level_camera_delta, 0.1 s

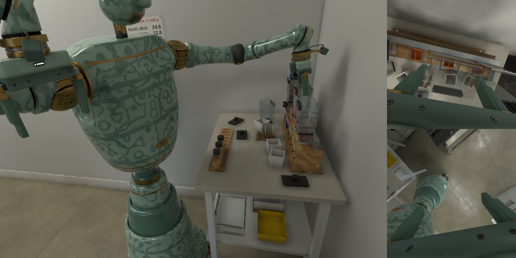R -290 154 410, 0 100 0, -61 0 -79, 110. L 423 315 905, 15 99 -5, -24 -1 -97, 92. Base. Camera 610, -5 45 89, 99 10 0

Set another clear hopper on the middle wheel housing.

R500500500 L497508499500500499495 B500500500
